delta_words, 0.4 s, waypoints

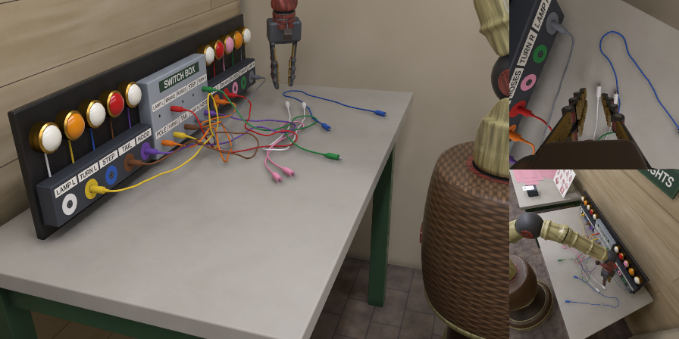R 65 443 1601, -2 99 14, 99 1 12, 30. Base. Camera 1331, -2 42 91, 100 4 0

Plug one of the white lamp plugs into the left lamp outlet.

R right 14 down 7 away 19 cw 7 B500500500
